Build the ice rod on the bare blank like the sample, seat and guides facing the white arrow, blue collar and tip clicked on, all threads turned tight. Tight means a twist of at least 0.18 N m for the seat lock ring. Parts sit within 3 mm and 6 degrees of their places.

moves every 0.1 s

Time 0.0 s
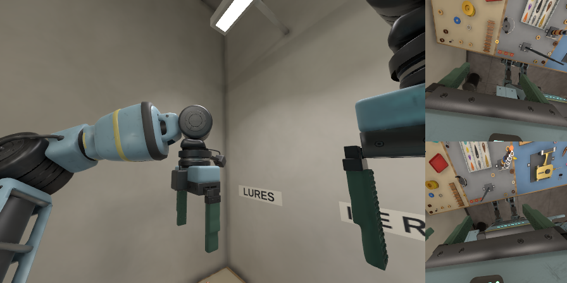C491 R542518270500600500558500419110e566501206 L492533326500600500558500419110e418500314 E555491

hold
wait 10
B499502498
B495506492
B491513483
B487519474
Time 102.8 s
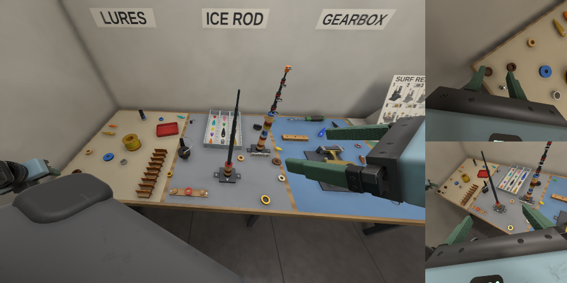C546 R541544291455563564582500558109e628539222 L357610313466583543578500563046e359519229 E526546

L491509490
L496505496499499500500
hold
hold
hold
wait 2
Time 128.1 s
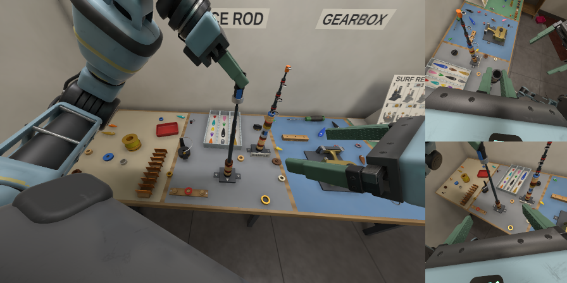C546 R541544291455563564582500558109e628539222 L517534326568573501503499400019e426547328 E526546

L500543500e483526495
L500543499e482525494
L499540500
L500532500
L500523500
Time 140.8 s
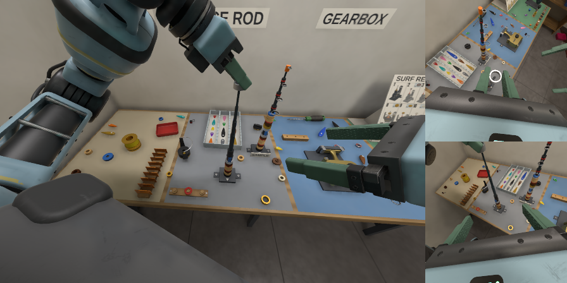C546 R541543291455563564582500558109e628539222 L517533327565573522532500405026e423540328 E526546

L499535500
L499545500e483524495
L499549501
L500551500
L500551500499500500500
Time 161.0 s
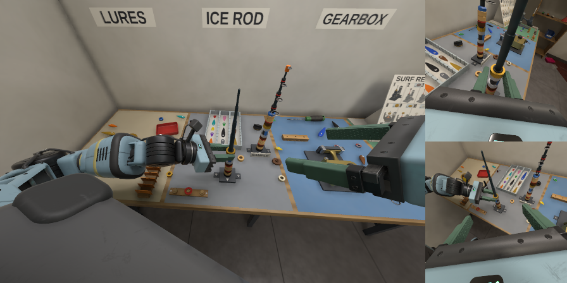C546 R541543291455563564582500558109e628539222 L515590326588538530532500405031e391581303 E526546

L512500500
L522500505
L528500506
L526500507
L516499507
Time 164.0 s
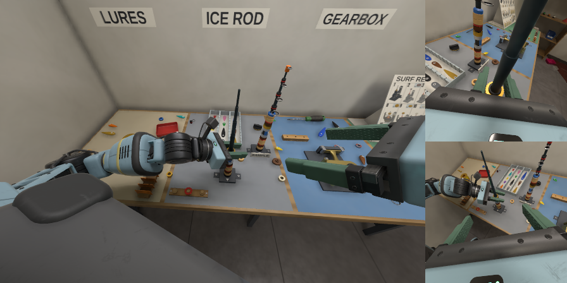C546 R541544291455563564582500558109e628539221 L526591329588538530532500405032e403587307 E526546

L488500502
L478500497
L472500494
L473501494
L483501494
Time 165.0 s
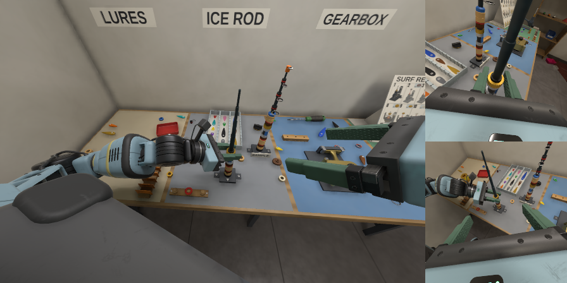C546 R541544291455563564582500558109e628539221 L522591328588538530533500405032e399585305 E526546

L517500507
L504500507
L489499502
L478500497
L471500494
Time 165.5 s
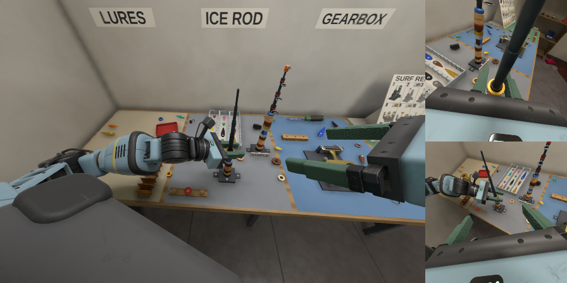C546 R541543291455563564582500558109e628539222 L522591329588537529532500405032e399585306 E526546

L471501493
L481501495
L491501497
hold
L499500500
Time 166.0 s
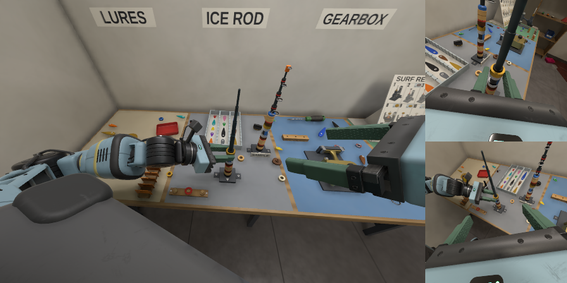C546 R541543291455563564582500558109e628539221 L515591326588538529532500405032e391581303 E526546

hold
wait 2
L499499499
L500499498
L502500497
L512500500
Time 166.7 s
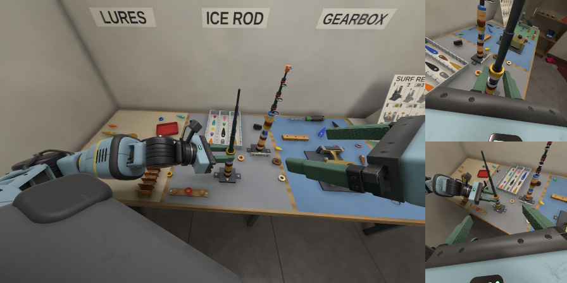C546 R541543291455563564582500558109e628539221 L515591325588538530532500405032e391581302 E526546

L522500504
L529500507
L527500507
L517500507
L504500507
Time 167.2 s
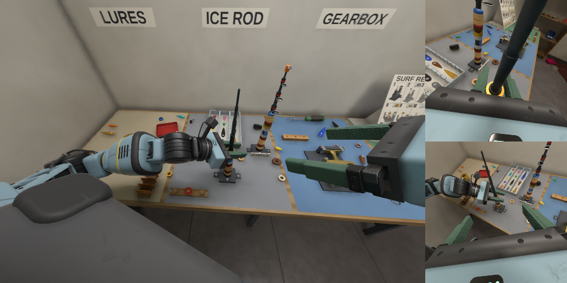C546 R541543291455563564582500558109e628539222 L526591329588538530532500405032e402586307 E526546

L489500502
L478500497
L472500494
L473500494
L488499498
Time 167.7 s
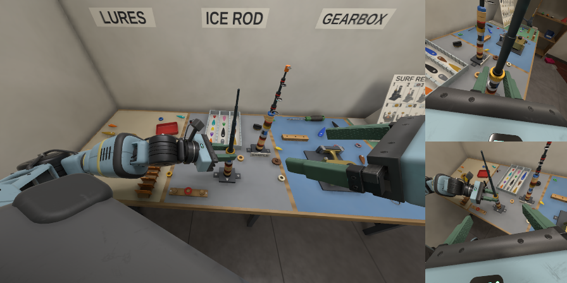C546 R541543291455563564582500558109e628539222 L516591326588538529532500405032e393582303 E526546

L503497501500500500490
L507497502
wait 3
L503499502501500500490
hold
L503499501501504500500
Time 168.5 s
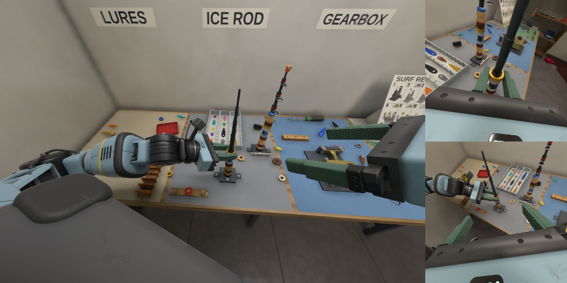C546 R541543291455563564582500558109e628539222 L517590326588538529531500405029e394582304 E526546

L503500500501509500500
L503500499500513500500
L503500498500516500500e496469514
L502500498500516500500
L501500498500514500500
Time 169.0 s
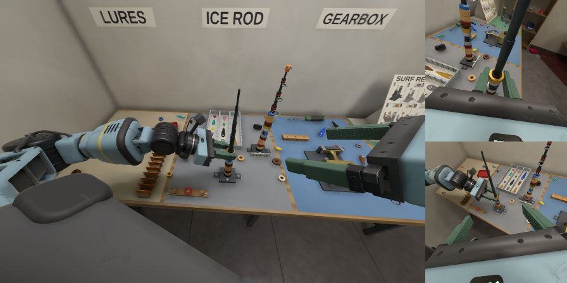C546 R541543291455563564582500558109e628539221 L518590326592538506507499400028e391570309 E526546

L500500498501512501500
L500500498501511501500e503491506
L500499498501510500500
hold
hold
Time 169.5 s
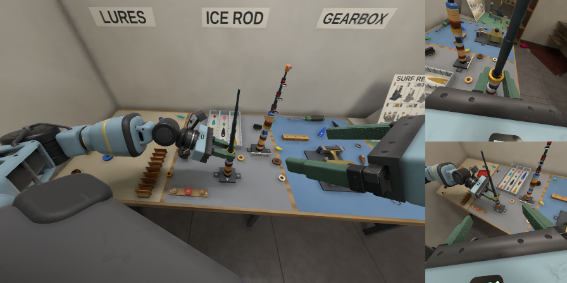C546 R541543291455563564582500558109e628539222 L518590325592538495495500400028e392566311 E526546

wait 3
L501498499
hold
hold
L501498498500505500500
L501498498500510500500
L500498497500514499500
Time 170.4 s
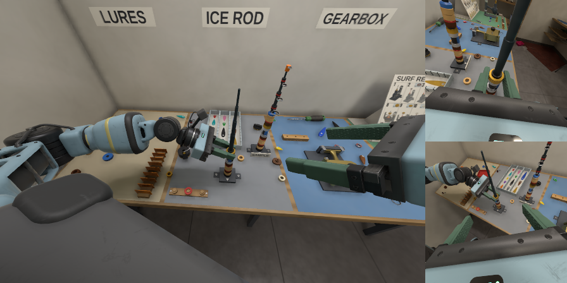C546 R541543291455563564582500558109e628539221 L518590325591538487486500401029e393567311 E526546

L500498497500517499500
L500498496500518500500e515508506
L500498496500517500500e516505507
L500499497500514499500
L500499497500511499500
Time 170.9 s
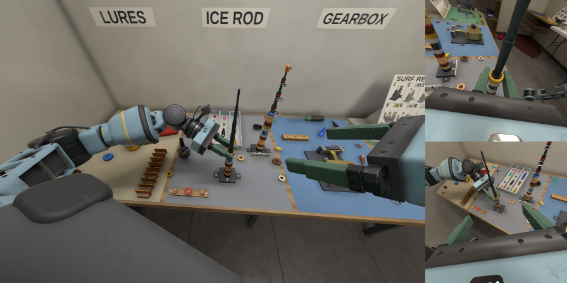C546 R541543291455563564582500558109e628539221 L518590324585538463460500408028e400572314 E526546

hold
L500498498500503500500
hold
hold
L500498498500501500516
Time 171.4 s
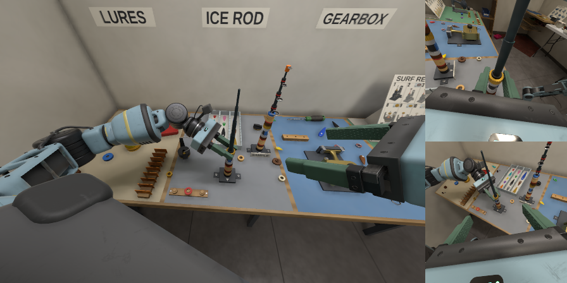C546 R541543291455563564582500558109e628539221 L518590324583538460457500410028e402572314 E526546

hold
hold
L499502500
hold
hold
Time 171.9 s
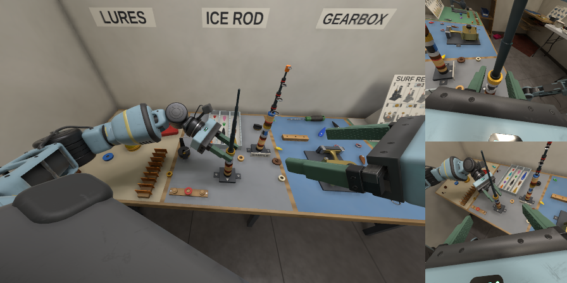C546 R541543291455563564582500558109e628539221 L518590324583537459456500410044e402572315 E526546

L497500502
L491498505
L482496509
L473495513
L469492514501497503500
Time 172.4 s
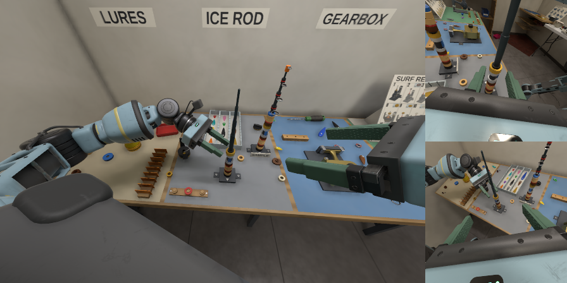C546 R541543291455563564582500558109e628539221 L509588328583538460457500410044e398571313 E526546

L468489513503492507500e472475491
L470487510504488510503
L472489509504486510500
L473492508503485510500
L473493509502484510500
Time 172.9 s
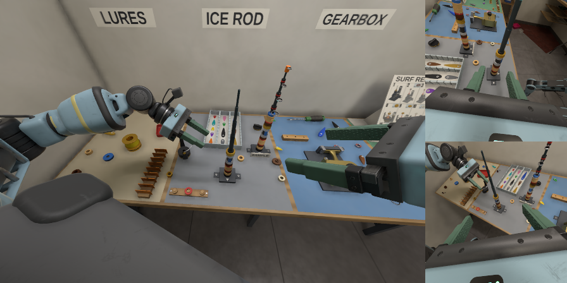C546 R541544291455563564582500558109e628539221 L493582334582555483479500402047e383558306 E526546

L472494508502484509500
L471496507501484509500
L470498507500483509500
L469499507500483508500
L469501506500483507500
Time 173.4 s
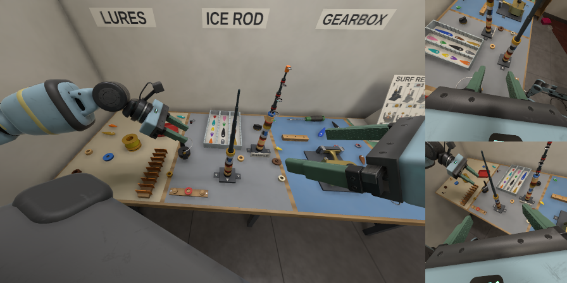C546 R541544291455563564582500558109e628539221 L477581338574567508510500401047e371547296 E526546

L467502505499483506500
L466503504498483506500
L465503504498482506500
L464504503498482505500
L462506502498482504500e488482471
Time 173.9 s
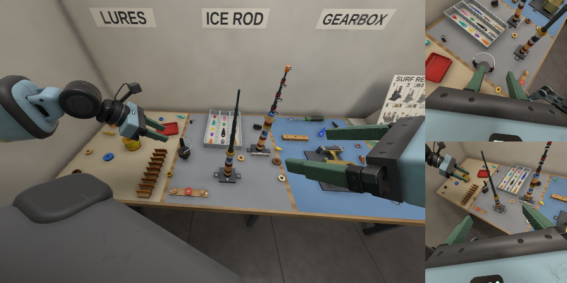C546 R541544291455563564582500558109e628539221 L458582340560575528542500409047e362537282 E526546

L460508502498482504500e489484470
L459508501498482504500
L459508499498482503500
L457510498497482503500
L456511498497482503500
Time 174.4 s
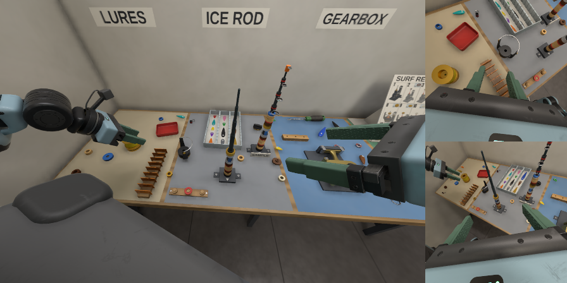C546 R541543291455563564582500558109e628539222 L435586339544579542570500428047e358526265 E526546

L455512497498481502500e497484470
L453512495498481502500e498486469
L451513494498482501500e500487471
L449514493498482501500e501487472
L448515492498481501500e502489474
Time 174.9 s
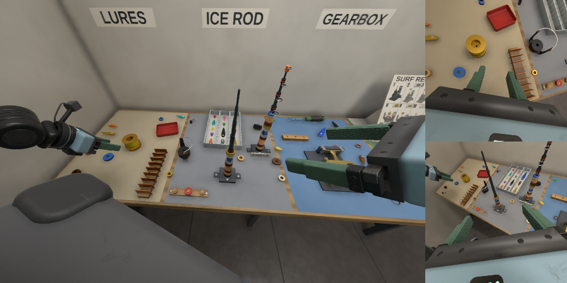C546 R541543291455563564582500558109e628539222 L409593336525582552590500456047e357519250 E526546

L447516490498481501500e502492475
L448516489499482501500
L448516489499483501500
L448518488498483500500
L449518487499484500500e501502484
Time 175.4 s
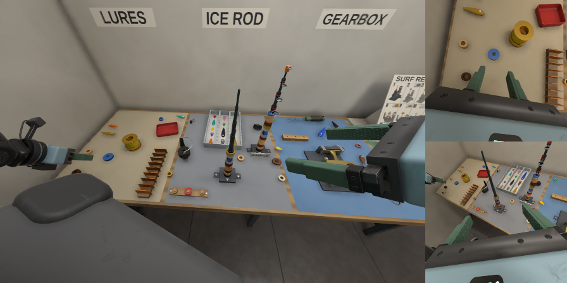C546 R541544291455563564582500558109e628539221 L381602330507583555599500487047e358515238 E526546

L450519487499485500500e500506485
L456518489499487500500
L466516492499490501500
L477513495500494501500
L488509498500497500500
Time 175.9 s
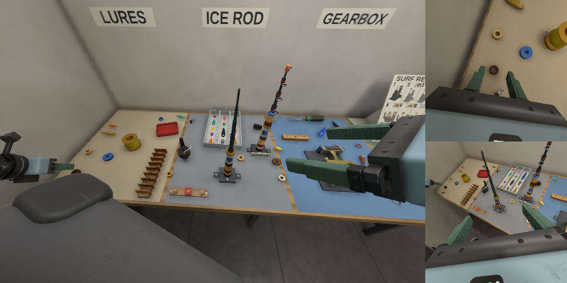C546 R541543291455563564582500558109e628539221 L363610325497584555600500505047e358518234 E526546

L495505499
L498502500
hold
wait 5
L500500501
L500501501
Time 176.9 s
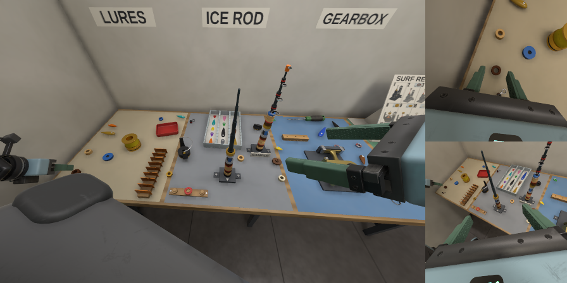C546 R541543291455563564582500558109e628539222 L362611325497584554600500506047e358518234 E526546

hold
hold
hold
L500502501502499500500
L500505503505499501500
L500510505508500501500
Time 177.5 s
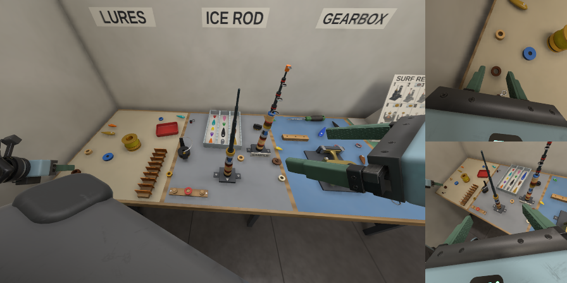C546 R541543291455563564582500558109e628539222 L362613326496582557600500507047e357522233 E526546

L501515507510500501500
L501518507509500501500
L501519507507500500500
L500515505504500500500
L500508503
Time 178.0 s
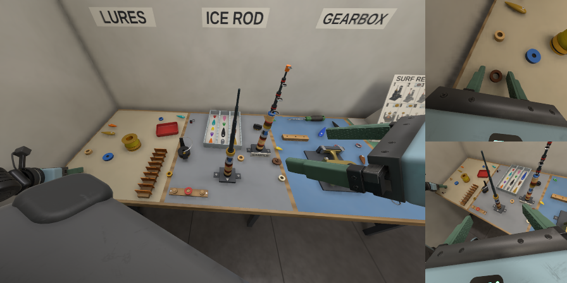C546 R541543291455563564582500558109e628539222 L362621329496573568600500507047e356540227 E526546

L500503500
hold
hold
L500500500500500500477
hold
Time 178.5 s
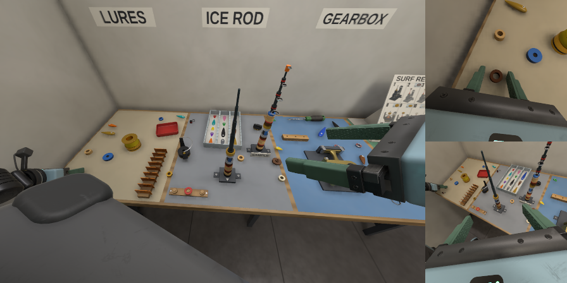C546 R541543291455563564582500558109e628539222 L362622329495573568600500506047e356541227 E526546

hold
hold
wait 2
L500499500500500500496
L500493500
L501485501
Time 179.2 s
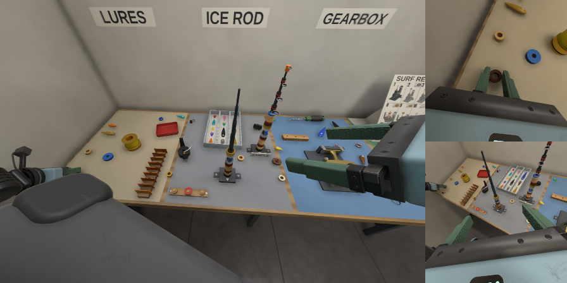C546 R541543291455563564582500558109e628539222 L362620329495573568600500507027e356540227 E526546

L508473503500502500500
L517464506500504500500e502474503
L527461509500506500500e502474505
L535462512500508500500e501475508
L539465513500510500500e501477512
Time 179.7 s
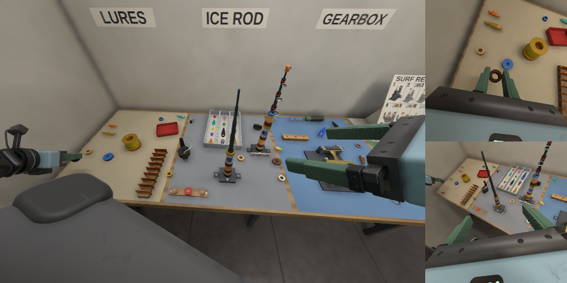C546 R541543291455563564582500558109e628539222 L375602334502573568600500496027e357527230 E526546

L540467514500511500500
L542468514500511500500
L543469513500512500500
L544470512501512500500
L544471511501512500500e500495518
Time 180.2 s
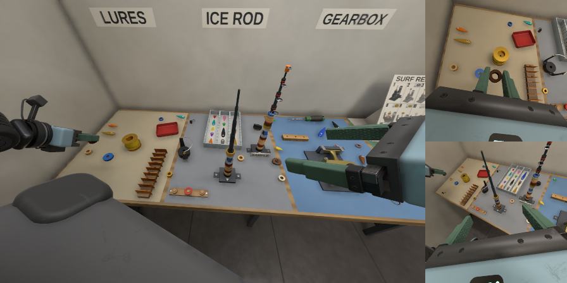C546 R541544291455563564582500558109e628539222 L398585341516573566597501475027e358518239 E526546

L546471511500513499500e499500520
L545472510500514499500
L546473509500514500500
L547473508500514500500
L547473507500514500500
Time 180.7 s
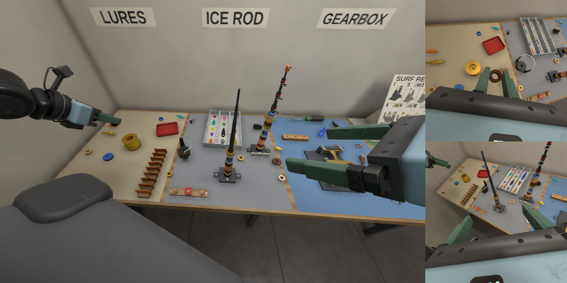C546 R541543291455563564582500558109e628539222 L423570346532574559588500452027e357519252 E526546

L547473506500514500500
L548474504501514500500e503521541
L548474502501514500500
L549474501500513500500
L548475499500513500500
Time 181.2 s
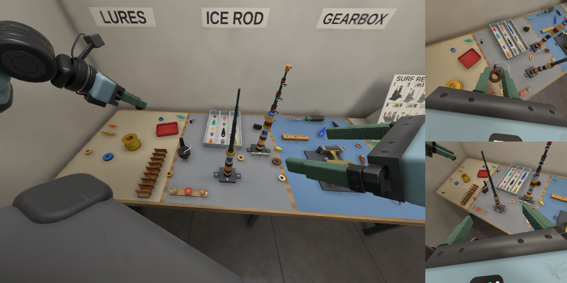C546 R541543291455563564582500558109e628539222 L449556347546574549573501431027e360530275 E526546

L548476498500513499500
L549475496500513499500e537536562
L549476494500513500500e543528558
L549476491501512500500
L548478489500511500500
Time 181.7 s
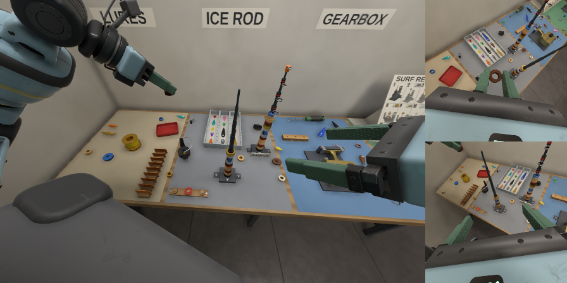C546 R541544291455563564582500558109e628539221 L475543344557573538555500417027e380546306 E526546

L548478488500511500500
L549479486500511500500
L547480484501510500500
L547481481501509500500
L546482479500508500500
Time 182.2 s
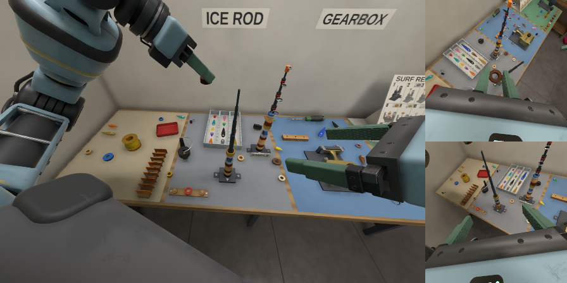C546 R541544291455563564582500558109e628539222 L501532336562573527539500408027e408544323 E526546

L543485478500506500500
L539488479500505500500
L529495483500504500500
L519502488
L509506494
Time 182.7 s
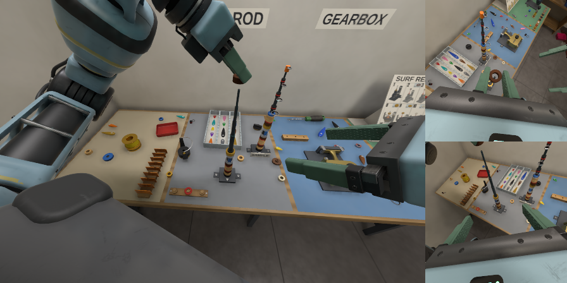C546 R541544291455563564582500558109e628539222 L517529327564574522532501405027e426539328 E526546

L502506498
hold
hold
L500500500
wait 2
L500502500
L500503501
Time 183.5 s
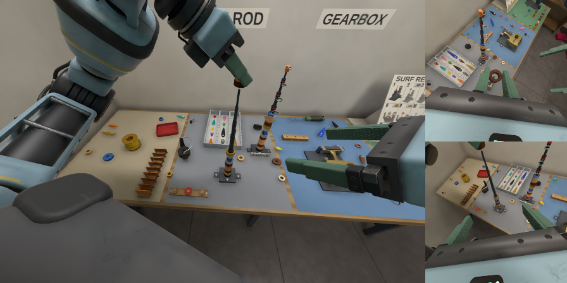C546 R541544291455563564582500558109e628539222 L517531327564574522532500405027e426541328 E526546

L500506501e494501499
L500510500e493503499
L500518500e492511499
L500529500
L500538500
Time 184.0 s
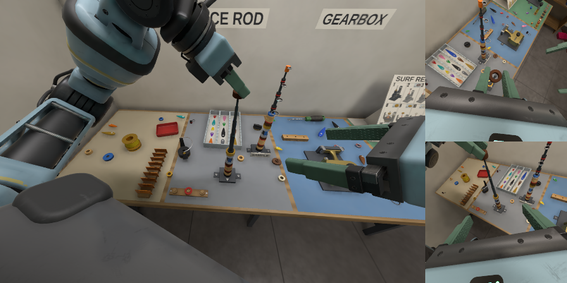C546 R541544291455563564582500558109e628539222 L517539327564574522532500405027e422545328 E526546

L499544500
L499545500
L500542500
L500534500
L500525500
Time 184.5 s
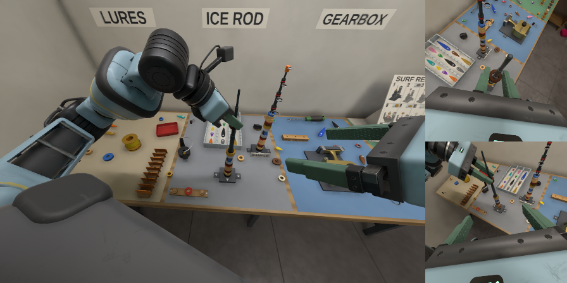C546 R541544291455563564582500558109e628539221 L517561327564573522532500405027e416558324 E526546

L500515500
L500508500
hold
hold
hold
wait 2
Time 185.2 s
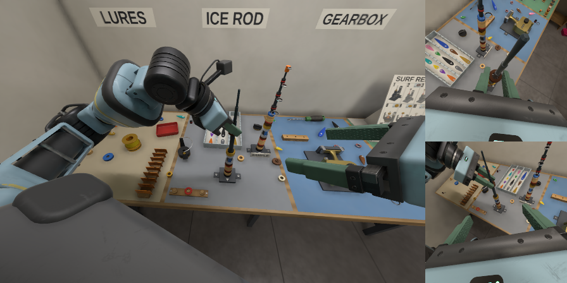C546 R541544291455563564582500558109e628539222 L517565327564574522532501405027e414561324 E526546

L500501500499500499500
L500502500
L500505500499500500500
L500508500
L500514500
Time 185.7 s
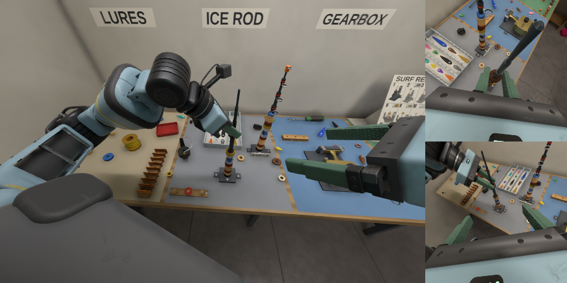C546 R541544291455563564582500558109e628539222 L517568327564574521532499405027e414562323 E526546

L500520500
L500527500
L500530500
L500526500
L500519500
